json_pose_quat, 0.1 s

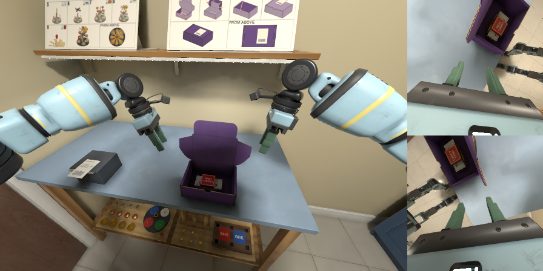R 577 -192 195, -8 21 -97, 91 -38 -15, 50. L 632 150 161, -8 -35 -93, -99 -8 12, 50. Base. Camera 233 -1 466, 83 0 -56, 0 -100 0
{"right": {"position": [0.577, -0.192, 0.195], "rotation": [0.111, -0.829, -0.547, -0.027], "gripper": 0.050}, "left": {"position": [0.632, 0.150, 0.161], "rotation": [0.162, 0.730, -0.658, 0.088], "gripper": 0.050}, "base": [0.000, 0.000, 0.000]}

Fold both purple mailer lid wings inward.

{"right": {"position": [0.618, -0.172, 0.203], "rotation": [0.121, -0.841, -0.527, -0.021], "gripper": 0.049}, "left": {"position": [0.659, 0.114, 0.160], "rotation": [0.257, 0.715, -0.634, 0.147]}}
